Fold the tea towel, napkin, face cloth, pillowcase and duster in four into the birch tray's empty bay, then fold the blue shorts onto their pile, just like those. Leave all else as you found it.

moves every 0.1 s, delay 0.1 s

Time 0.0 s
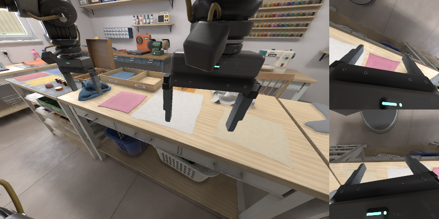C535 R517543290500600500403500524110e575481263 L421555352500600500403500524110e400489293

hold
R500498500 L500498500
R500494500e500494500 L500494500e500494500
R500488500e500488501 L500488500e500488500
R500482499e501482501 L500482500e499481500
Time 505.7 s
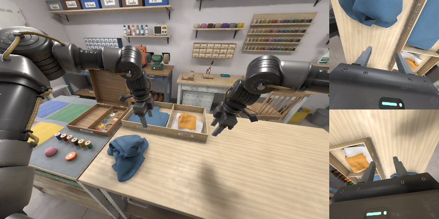C535 R559600339483597515476511404050e614525286 L477596352508600503524495597070e415514324

R499500484498500499500e501493496 L468496483497500507500e488487488
R500500490498500499500e500493496 L479498489498500505500e493490491
hold
R500500499
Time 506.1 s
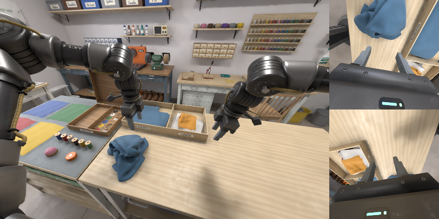C535 R558599334485598513476509403050e614523285 L466595347500600500524500597070e412510321

hold
hold
hold
L498508504500493500506
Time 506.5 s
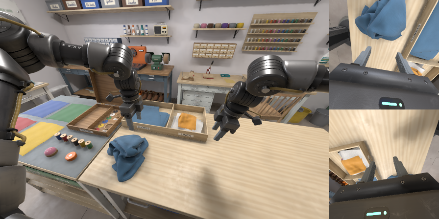C535 R558600334485598512476508403050e614523284 L466595347500600500524500597070e412510321

L496518510500486500511
L494524513500482500500
L494524514500482500506
L495523513500482500500
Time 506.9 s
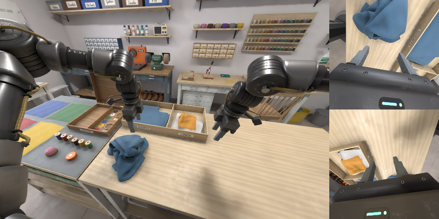C535 R558600334485598512476509403050e614523285 L465601350500600500509500600081e412514324

L495523513500482500506
L495523513500482500500
L495523513500482500506
L495523513501482500500
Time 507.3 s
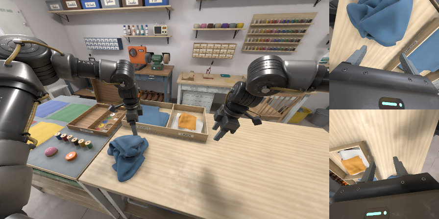C535 R558600334485598512476509403050e614523285 L463610355500600499485501599093e412522328

L495523513501482500505
L495523513500482500500e502515507
L495523513500482500506e503515507
L495523513500483500500e502515506
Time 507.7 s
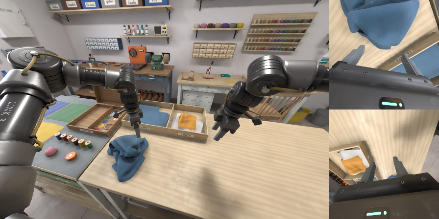C535 R559600334485598512476509403050e614523285 L461620361500600499457501590110e412530331

L495524512501483500500
L495528510501487500500
L496533507500492500500
L496537505500495500500
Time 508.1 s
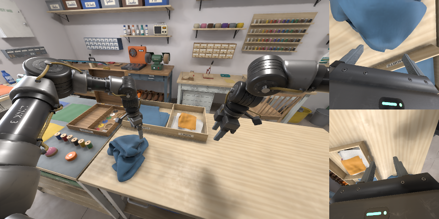C535 R558599334485598512476508403050e614523285 L459629365500600500441500581110e413535333

L496536504500496500500
L498529502500497500500
L499520501
L500514500
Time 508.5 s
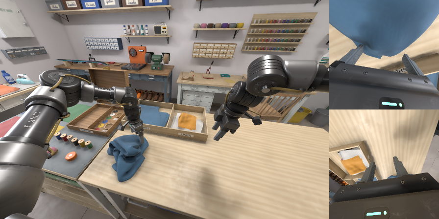C535 R559599334485598512476508403050e614523284 L458644367500600499436501577110e414546336

L500512500
L500508500
L500504499
Le501497500
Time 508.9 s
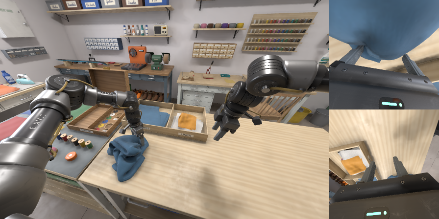C535 R558599334485598512476508403050e614523285 L458648367500600499436500577110e414548337

hold
hold
hold
hold
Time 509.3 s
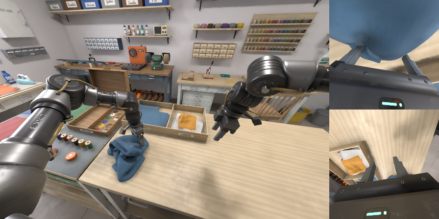C535 R558600334485598512476509403050e614523285 L458648367500600500436500577110e414548337

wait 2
L500500500500500500490
L500500500500500500490
L500500500500500500490
L500500500501500500495
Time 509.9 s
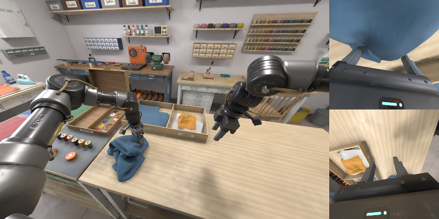C535 R558600334485598512476508403050e614523285 L458648367500600499436500577100e414548337

hold
L500499500500500500500
hold
hold
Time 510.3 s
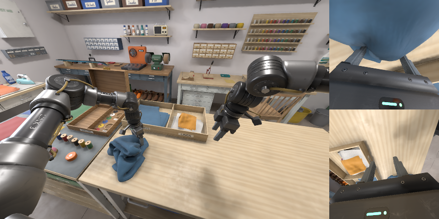C535 R559600334485598512476508403050e614523285 L458648367500600500436500577095e414548337

hold
L500500500500500500490
L500500500500500500490
L500500500500500500497
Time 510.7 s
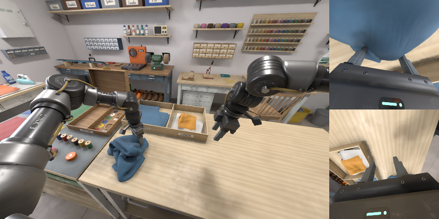C535 R558600334485598512476508403050e614523285 L458648367500600500436500577085e414548337

hold
hold
hold
L500500499500500500490
L500500499500500500490
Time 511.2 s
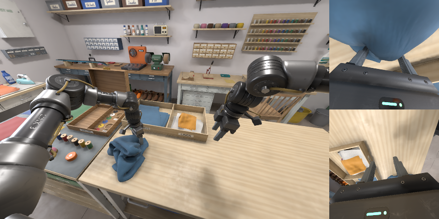C535 R558600334485598512476508403050e614523285 L458648367500600500436500577082e414548337

L500500500500500500496
hold
hold
hold
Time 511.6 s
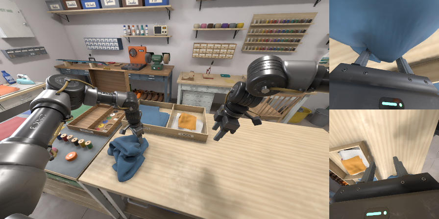C535 R558600334485598512476508403050e614523285 L458648367500600500436500577068e414548337

L500500499500500500490
L500500499500500500490
L500500500500500500496
hold
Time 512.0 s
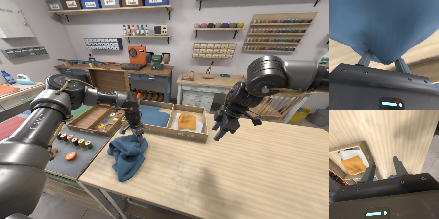C535 R558600334485598512476508403050e614523285 L458648367500600500436500577054e414548337

hold
hold
L500500500500500500490
L500500500500500500490
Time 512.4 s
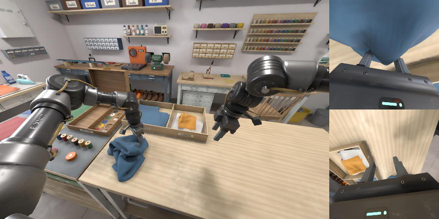C535 R558600334485598512476508403050e614523285 L458648367500600500436500577044e414548337

L500500500500500500496
hold
hold
hold
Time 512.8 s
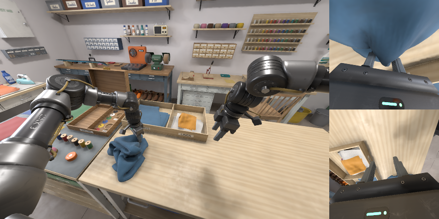C535 R558600334485598512476508403050e614523285 L458648367500600499436500577040e414548337

L500499499500500500490
L500499499500500500490
L500500500500500500496
hold
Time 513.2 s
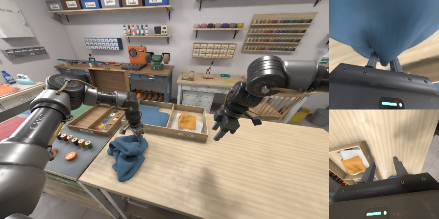C535 R558600334485598512476508403050e614523285 L458648367500600499436500577027e414548337

hold
hold
L500500500500500500490
L500500500501500500490
L500500500501500500496
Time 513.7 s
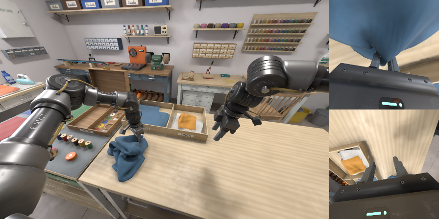C535 R558600334485598512476508403050e614523285 L458648367500600499436500577017e414548337

L500499499500500500500
L500499500
hold
hold
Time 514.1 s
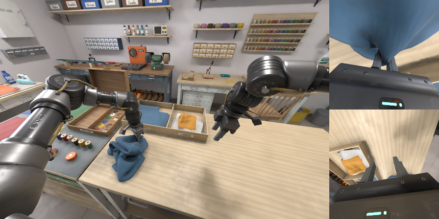C535 R559600334485598512476508403050e614523285 L458648367500600500436500577013e414548337

L500500499500500500493
L500500499500500500493
hold
L500500500
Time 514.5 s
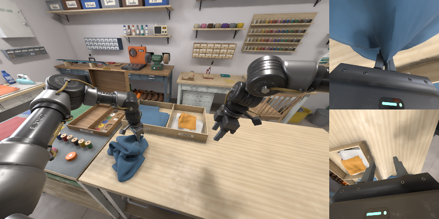C535 R558600334485598512476508403050e614523285 L458648367500600500436500577006e414548337

hold
L500500500500500500490
hold
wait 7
R501500498 L500485496500504500500
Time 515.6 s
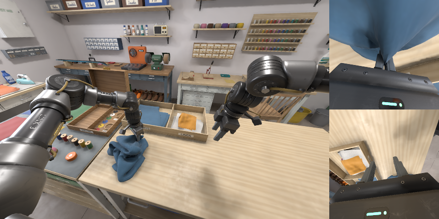C535 R558600334485598512476508403050e614523285 L458648367500600500436500577005e414548337

R502500497 L499470493500509500500
R502499496 L499460490500512500500
R502499495 L499461489500512500500e494471491
R502499495 L498461490500512500500
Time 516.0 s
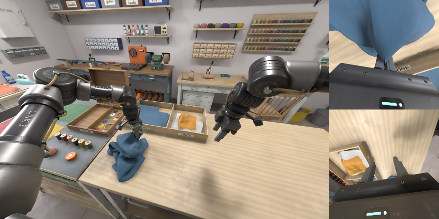C535 R559600333485598512476508403050e615523284 L458637364500600500445500584004e412542335

R502500496 L498462490500512500500
R502500496 L499461490500512500500
R502500496 L499461490500512500500
R504501495502500501500 L500462490502513499500
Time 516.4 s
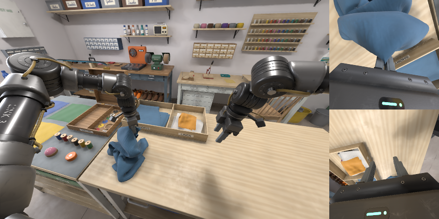C535 R560600331485598512476508403050e617523283 L457622360501600500460500592004e408531330

R505501493504500503500 L501462491504515498500
R505502492505499503500 L502462491506515497500e486476482
R505502491505499503500 L503461491507515497500
R504502492505499503500 L503462490507515496500
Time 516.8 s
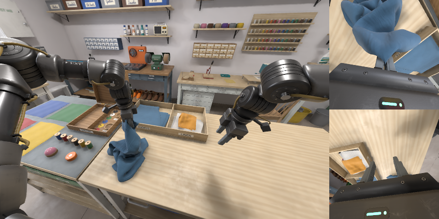C535 R562600328482597517476513404050e621524280 L457606357505600506479495598004e403522324

R504502492505500503500 L502462490506515496500
R504502492505500503500 L501463491506515496500
R504502492505499503500 L502463491507515497500
R505502493505499504500 L502462491507515497500e485484479
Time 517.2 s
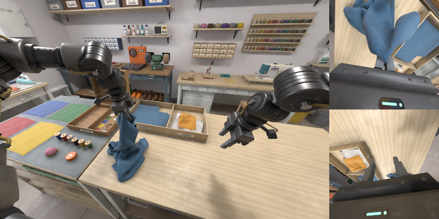C535 R563601325478594525476519405050e630528274 L458590353513598515501485599004e395513315

R505502492505499504500 L503462491506515496500e486485479
R505502492505499503500 L503462491506515496500
R505502492505499503500 L503463491506515496500
R504502494505499504500 L505462493507510496500
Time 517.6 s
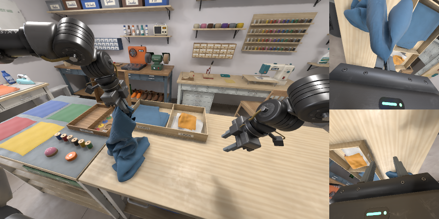C535 R565602322473591531477525406050e636531269 L459575349522596520520476595004e389509307

R504502495505498504500 L509462496507505495500
R504502495505498504500 L513462497507502495500
R504502494506498505500 L513462497508502495500e498488486
R503502494506498505500 L513462497508502494500e498488485
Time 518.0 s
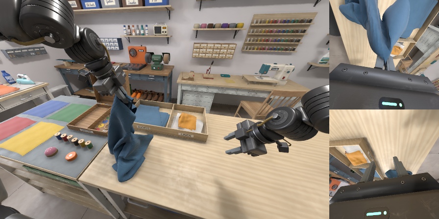C535 R567603320467587537477530408050e642536262 L463560347530591528523465591004e387504301

R503501494506498505500 L512462496507502494500e498489486
R503501495505498505500 L512461496507502494500e500490488
R503502495505498505500 L512462497508502495500e500490489
R503502495505497505500 L512462498508502495500e501490489
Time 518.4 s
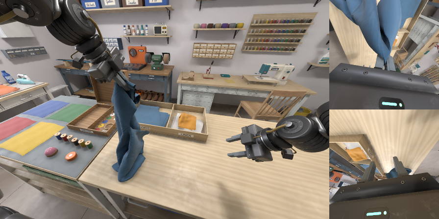C535 R568603318460582542477536409050e647541255 L468545346538586535523454586004e387500296

R503502495506497505500 L513461497507502494500e501490489
R503502494505498505500 L512462496507501494500
R503502495505498505505 L512462496508501494500
R501502495505497505500 L512464498507502495500
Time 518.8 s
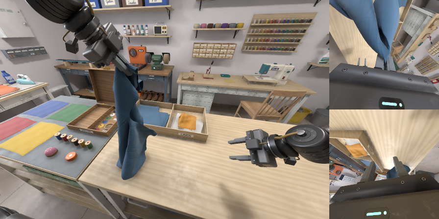C535 R569604316455576546478540411050e651546250 L472532345544579542520446581004e387498293

R500502495504497505510 L513465499506503495500
R499502496503497505500 L513466499505503496500
R499502496503497505505 L513466499506503496500e507490492
R499502496503497505500 L512466499506503496500e507491492
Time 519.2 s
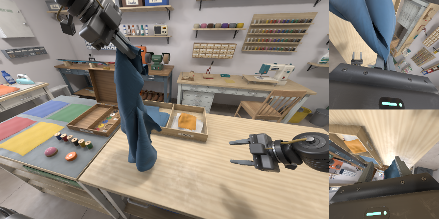C535 R569605314448570548479544413065e654551243 L478518344551573546520438576004e389494291

R499502495504497505505 L512466498506503495500
R499502495504498505500 L513466498506503495500e508495501
R499502496503497505505 L512466499506503495500e509495502
R499502496503497505500 L513467499505503496500
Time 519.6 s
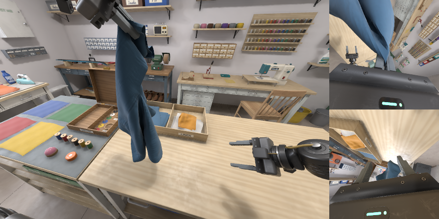C535 R569606313442564550479547414075e656556238 L483504344557565549518431570004e392491289

R499502496503497505505 L513466499505503496500
R499502495503497506500 L513466499506503496500
R499501496503497505500 L512468498506502495500
R500501497502498503500 L507479499
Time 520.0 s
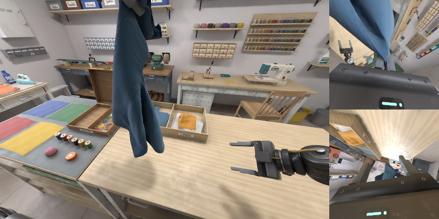C535 R568607311435558549479549415080e657559233 L488491344563559551517425564004e397488288

hold
hold
R499500500 L499500500
hold
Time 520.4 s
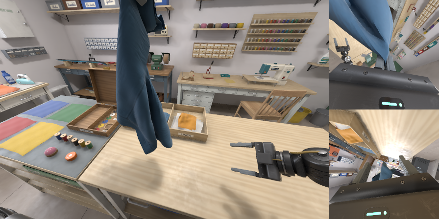C535 R568607311433556549479550416080e657561231 L489488344564556552515424563004e398487288

hold
hold
hold
hold
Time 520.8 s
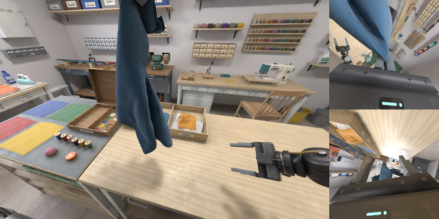C535 R568607311433556549479550416080e657561231 L489487344564556552515424563004e398487288

hold
hold
hold
hold
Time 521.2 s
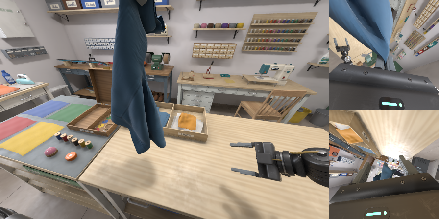C535 R568607311433556549479550416080e657561231 L489488344564556552515424563004e398487288

hold
hold
hold
hold
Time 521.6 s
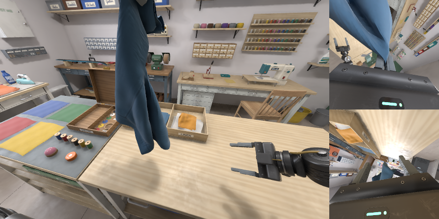C535 R568607311433556549479550416080e657561231 L489488344564556552515424563004e398487288

hold
hold
hold
hold
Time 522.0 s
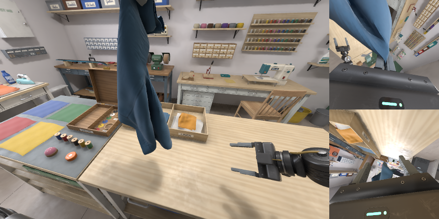C535 R568607311433556549479550416080e657561231 L489488344564556552515424563004e398487288

hold
hold
hold
hold
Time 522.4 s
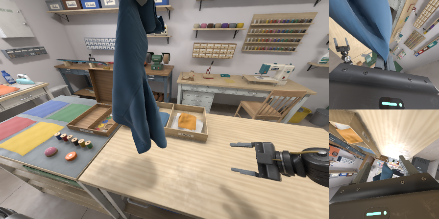C535 R568607311433556549479550416080e657561231 L489488344564556552515424563004e398487288

hold
hold
hold
hold
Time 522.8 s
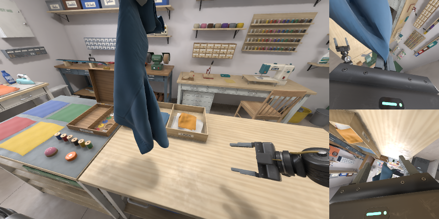C535 R568607311433556549479550416080e657561231 L489488344564556552515424563004e398487288

hold
hold
hold
hold
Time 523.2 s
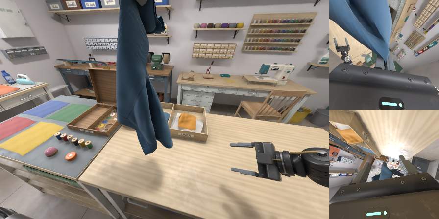C535 R568607311433556549479550416080e657561231 L489488344564556552515424563004e398487288

hold
hold
hold
hold
